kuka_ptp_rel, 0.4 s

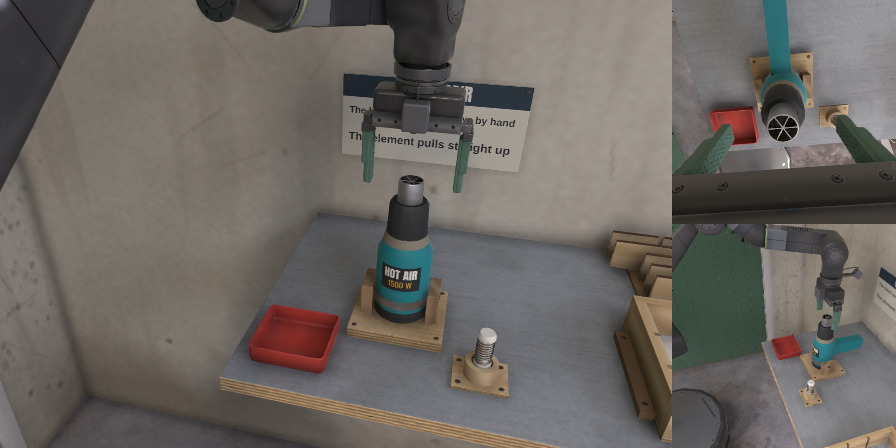R joints 41 59 36 0 84 160, 547 -509 243, 0 0 -100, -36 -93 0, 110. Torso joints 471. Camera -99 -324 539, 87 -11 -49, -12 -99 1

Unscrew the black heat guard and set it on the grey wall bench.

PTP_REL {A1 -0.12, A2 0.99, A3 1.33, A4 0.01, A5 -2.26, A6 0.13}
GRIP(76.0)
